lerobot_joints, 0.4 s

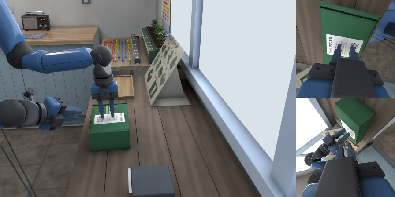R joints -10 -27 112 61 -39 41, 404 -37 1018, 64 67 -38, -50 0 -87, 14. L joints -20 14 86 0 -98 -70, 505 64 959, 3 0 -100, -100 0 -3, 28. Torso joints 845. Base. Camera 547 -899 1447, 11 91 -41, 99 -12 -1
{"right_j1.pos": -9.8, "right_j2.pos": -26.9, "right_j3.pos": 111.7, "right_j4.pos": 60.7, "right_j5.pos": -38.8, "right_j6.pos": 41.3, "right_grip.pos": 15, "left_j1.pos": -19.8, "left_j2.pos": 14.0, "left_j3.pos": 85.6, "left_j4.pos": -0.4, "left_j5.pos": -97.9, "left_j6.pos": -70.0, "left_grip.pos": 30, "t1.pos": 844.7, "forward.pos": 0.0, "left.pos": 0.0, "turn_left.pos": 0.0}

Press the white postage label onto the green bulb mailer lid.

{"right_j1.pos": 6.1, "right_j2.pos": -30.5, "right_j3.pos": 118.5, "right_j4.pos": 64.1, "right_j5.pos": -54.3, "right_j6.pos": 35.1, "right_grip.pos": 15, "left_j1.pos": -20.2, "left_j2.pos": 12.3, "left_j3.pos": 84.6, "left_j4.pos": -0.3, "left_j5.pos": -95.2, "left_j6.pos": -69.6, "left_grip.pos": 30, "t1.pos": 844.9, "forward.pos": -0.2, "left.pos": 0.2, "turn_left.pos": 0.0}
